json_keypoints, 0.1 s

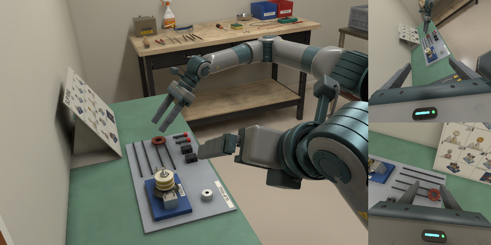R 577 -622 107, 70 2 -71, 3 -100 0, 69. L 615 22 348, 2 -82 -56, -88 25 -40, 128. Base. Camera 863 438 685, -30 -83 -47, -92 38 -8
{"right": {"points": [492.8, -624.8, 192.6, 575.8, -578.0, 107.2, 578.1, -666.7, 106.8]}, "left": {"points": [612.2, 121.5, 415.4, 549.2, 41.0, 318.3, 679.9, 3.9, 376.9]}, "base": [0.0, 0.0, 0.000]}

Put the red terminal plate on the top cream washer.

{"right": {"points": [484.8, -668.5, 166.1, 559.1, -607.8, 81.5, 576.7, -694.7, 81.0]}, "left": {"points": [612.4, 121.3, 415.7, 549.4, 40.8, 318.6, 680.2, 3.8, 377.3]}, "base": [0.1, -0.2, 0.000]}
